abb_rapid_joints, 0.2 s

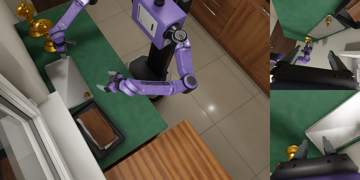R joints 102 15 64 45 84 98 -154, 665 -171 111, 1 0 -100, 50 87 0, 50. L joints 81 65 113 94 -35 -75 -24, 576 210 259, 28 -76 -58, 94 35 0, 93. Torso joints 693. Base. Camera 805 707 1335, -28 -30 -91, -82 57 7
T_ROB_R: MoveAbsJ [101.6,14.6,63.7,45.1,84.2,98.4,-154.1], vmax, fine, tool0;
T_ROB_R: g_MoveTo 50.3;
T_ROB_L: MoveAbsJ [80.6,64.7,113.1,94.2,-35.1,-75.1,-24.2], vmax, fine, tool0;
T_ROB_L: g_MoveTo 93.3;
Set_torso [692.8];
Set_base [0.0,0.0,0.0];

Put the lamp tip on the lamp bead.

T_ROB_R: MoveAbsJ [101.2,13.2,63.8,43.5,84.3,98.6,-154.7], vmax, fine, tool0;
T_ROB_L: MoveAbsJ [81.1,63.2,112.7,93.5,-35.4,-75.1,-24.0], vmax, fine, tool0;
Set_base [-0.2,0.0,1.0];
